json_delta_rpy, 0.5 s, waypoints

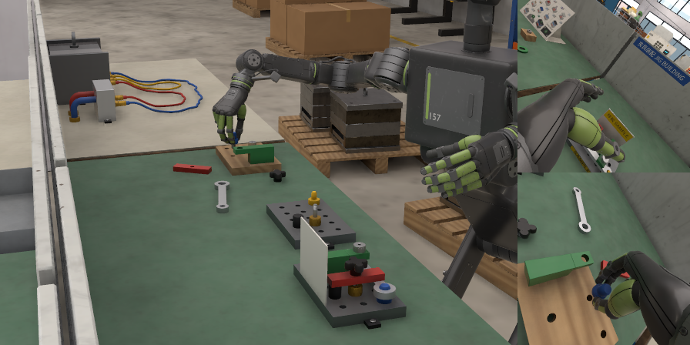R 282 -595 77, 0 0 -100, 97 26 0, 21, tips 14 27 125, 24 63 126, 6 64 125, -10 41 58, -21 41 53. L 516 257 266, 53 -78 -32, -83 -56 -1, 96, tips 15 12 123, 21 -106 124, 4 -106 125, -13 -107 122, -28 -104 102. Base. Camera 1610 1066 710, -61 -72 -33, -76 65 -1

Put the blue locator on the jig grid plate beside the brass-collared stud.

{"right": {"position": {"x": 77.0, "y": 92.8, "z": 53.6}, "rotation": {"roll": -8.5, "pitch": -11.3, "yaw": -4.1}, "grip": 0.06, "thumb": {"thumb_x": 2.0, "thumb_y": 13.0, "thumb_z": -3.0}, "index": {"index_x": -1.2, "index_y": -7.5, "index_z": -1.9}, "middle": {"middle_x": 0.0, "middle_y": -4.9, "middle_z": -2.0}, "ring": {"ring_x": -1.0, "ring_y": 1.2, "ring_z": -1.5}, "little": {"little_x": 0.0, "little_y": 1.0, "little_z": -2.0}}, "left": {"position": {"x": -0.2, "y": 1.1, "z": -0.1}, "rotation": {"roll": -0.1, "pitch": 0.0, "yaw": 0.0}}, "base": {"forward": -0.1, "left": 0.0, "turn_left": 0.0}}
